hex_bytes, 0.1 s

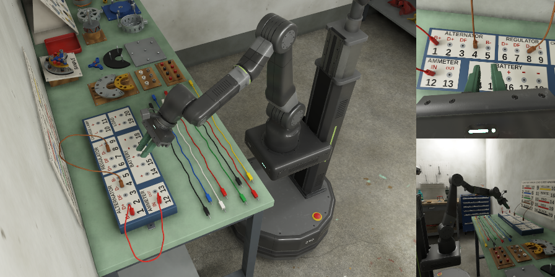R -225 1005 864, -59 77 -25, -52 -12 84, 19. Base. Camera 1146, -1 74 67, 100 1 0

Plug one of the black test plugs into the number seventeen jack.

77D89A7A78197506DED42800800800
